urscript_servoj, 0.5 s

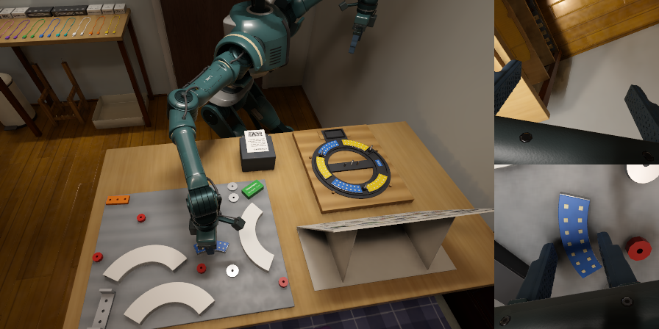R joints 58 96 -73 53 -78 80 -74, 240 -760 42, 0 0 -100, 50 -87 0, 44. L joints 125 40 -97 107 -60 98 -113, 389 150 266, 0 0 -100, 0 100 0, 110. Torso joints 268. Base. Camera 481 -1032 792, -28 59 -76, 90 44 1
servoj([1.0150, 1.6820, -1.2723, 0.9225, -1.3684, 1.4005, -1.2911]) # right
rq_move(154) # right
servoj([2.1805, 0.7068, -1.6901, 1.8612, -1.0480, 1.7062, -1.9777]) # left
rq_move(0) # left
set_torso([0.268])
set_base([0.000, 0.000, 0.0000])

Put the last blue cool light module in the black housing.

servoj([0.9934, 1.6657, -1.3067, 0.9051, -1.3340, 1.3592, -1.3060]) # right
set_base([0.000, 0.000, -0.0001])
